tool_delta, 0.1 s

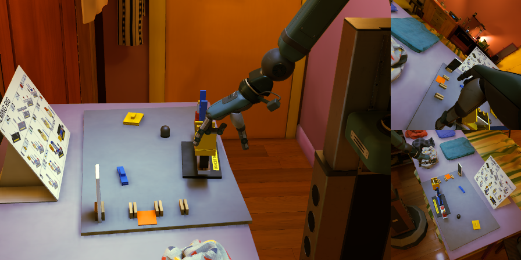R 83 653 1189, -2 100 1, -100 -3 4, 72, tips 16 -13 123, 16 106 123, 6 44 74. Base. Camera 885, 2 46 89, 100 -4 0

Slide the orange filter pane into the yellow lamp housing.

R500501501500500500489t500513502i500487502m500499501 B501500500
